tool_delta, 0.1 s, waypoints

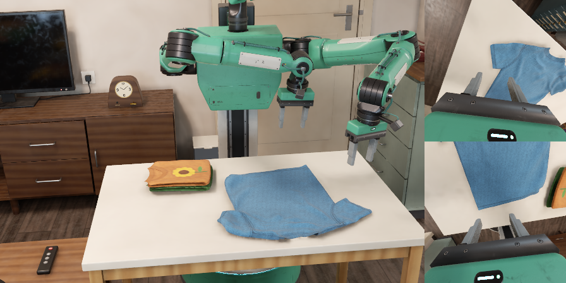R 245 615 1577, -9 99 8, -99 -8 -13, 64. L 413 641 1346, -8 100 5, -89 -5 -44, 60. Base. Camera 1586, -1 39 92, 100 3 0

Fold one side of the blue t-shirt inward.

R494477519502497501491 L508497514496505488493 B501499500
